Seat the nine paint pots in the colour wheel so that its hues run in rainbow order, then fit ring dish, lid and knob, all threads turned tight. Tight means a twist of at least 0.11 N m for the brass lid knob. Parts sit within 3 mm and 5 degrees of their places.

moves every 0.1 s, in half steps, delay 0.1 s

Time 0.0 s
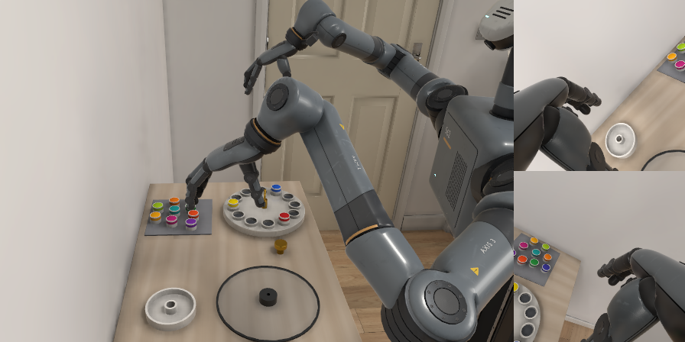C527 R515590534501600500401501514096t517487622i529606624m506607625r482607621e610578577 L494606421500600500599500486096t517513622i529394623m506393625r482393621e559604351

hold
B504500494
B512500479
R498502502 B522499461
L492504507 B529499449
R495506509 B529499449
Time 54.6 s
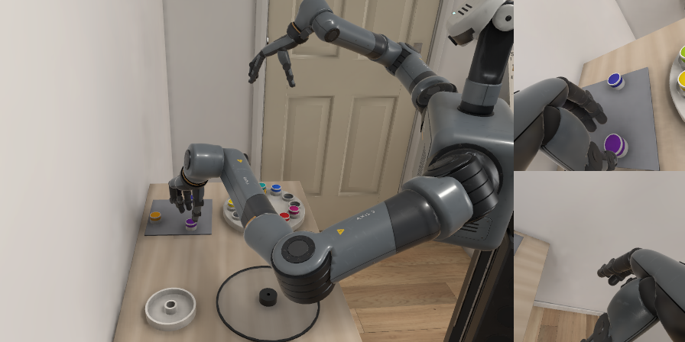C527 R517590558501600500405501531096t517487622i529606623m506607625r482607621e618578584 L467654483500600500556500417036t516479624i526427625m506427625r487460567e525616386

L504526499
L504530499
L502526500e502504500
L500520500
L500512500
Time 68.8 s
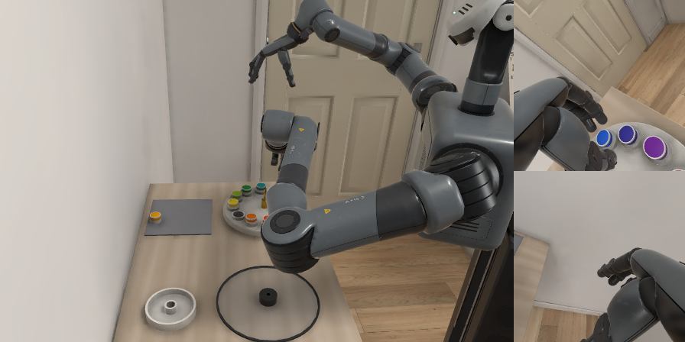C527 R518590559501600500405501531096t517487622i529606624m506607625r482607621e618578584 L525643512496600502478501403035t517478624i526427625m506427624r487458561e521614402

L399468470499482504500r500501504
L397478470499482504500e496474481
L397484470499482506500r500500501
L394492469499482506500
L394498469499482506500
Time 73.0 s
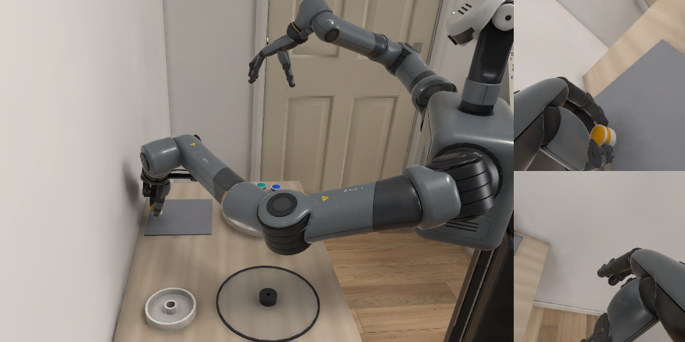C527 R517590559501600500405501531096t517487622i529606624m506607625r482607621e618578584 L445654489483598497517500401021t517471623i525433625m506433624r487460561e519609407

L576472499502536500500
L582482502500538498500m500504499r500499498
L586490501500538498500
L586494501500538498500e506500466
L588498500500538498500r500499499
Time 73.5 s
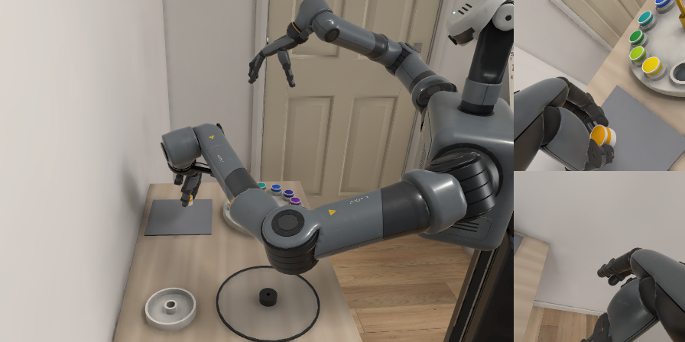C527 R517590559501600500405501531096t517487622i529606624m506607625r482607621e618578584 L466648489482598503483500402021t517471623i525433625m506434624r487459558e521610396

L586500501500538498500
L586504501500536498500
L585508503500536498500
L582512502500536498500
L566520501500530498500
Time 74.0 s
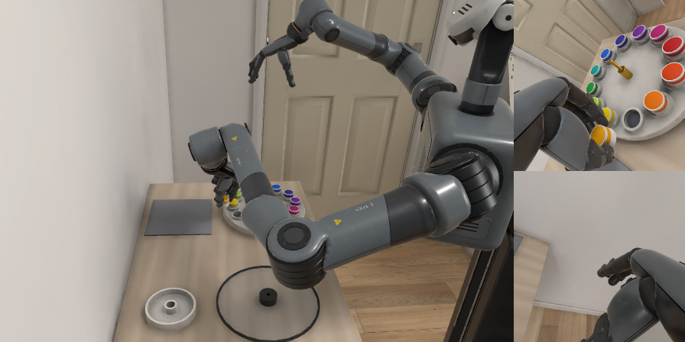C527 R517590558501600500405501531096t517487622i529606623m506607625r482607621e618578584 L492649490485598509447500415021t517471623i525433625m506434624r487458557e523612389

L537530500500520498500
L515526501500512498500
L504514501
L502504500
hold
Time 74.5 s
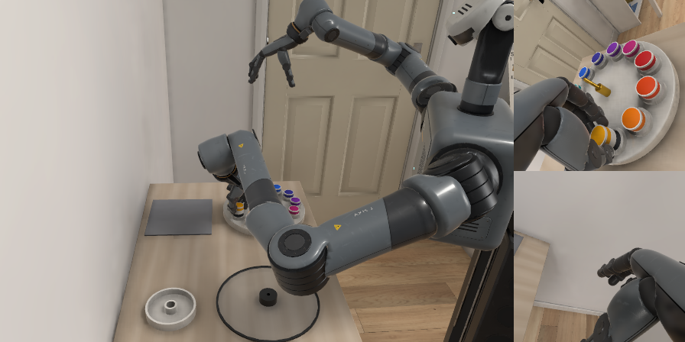C527 R517590558501600500405501531096t517487622i529606624m506607625r482607621e618578584 L497654490486599510439500421021t517471623i525433625m506434624r487458557e524615389

hold
L500502498503500497500
L500506498505500497500
L500508498
L500506498
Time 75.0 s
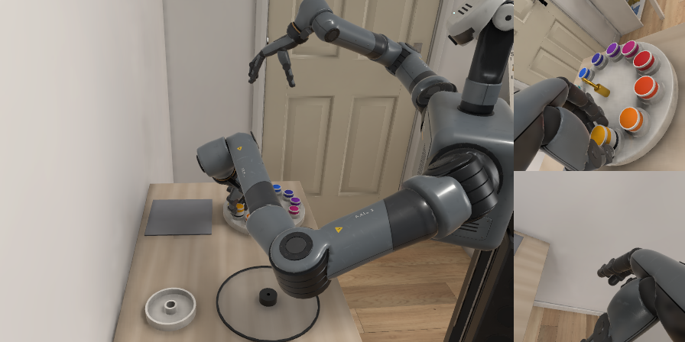C527 R517590558501600500405501531096t517487622i529606623m506607625r482607621e618578584 L497655490488598513439503421021t517471623i525433625m506434624r487458557e524616388

L500506500
L500508500
L500508500
L502508500
L502504500
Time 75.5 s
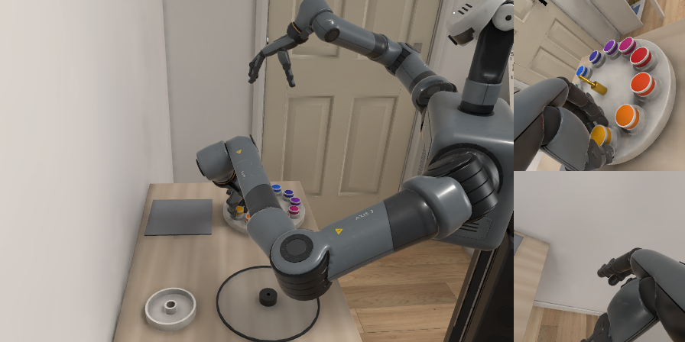C527 R517590558501600500405501531096t517487622i529606624m506607625r482607621e618578584 L497657490488598513439503421021t517471623i525433625m506434624r487458557e525616388

hold
hold
L500502500t501496499i500503499m500502499
L500504500t499500500i500501500m500501500
Lt500501500i500499500m500499500
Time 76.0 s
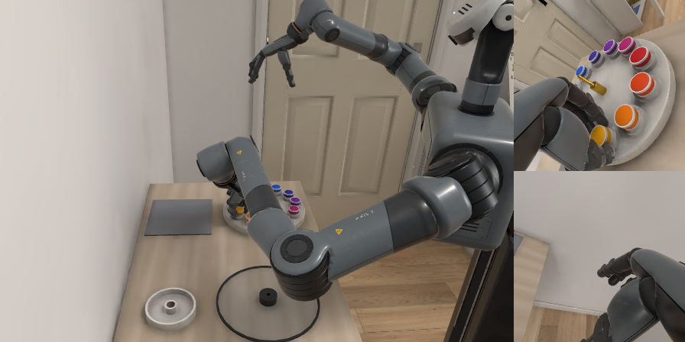C527 R518590558501600500405501531096t517487622i529606624m506607625r482607621e618578584 L497657490488598513439503421022t516472623i525433624m506434624r487458557e525617388

L500502498t500501500i500498500m500498500
L500500498t500502500i500497500m500497500
L500496500t500502500i500496500m500497500
L500484500500498500500t500505500i501494500m500495500r500501503
L497470497500494500500r500502506
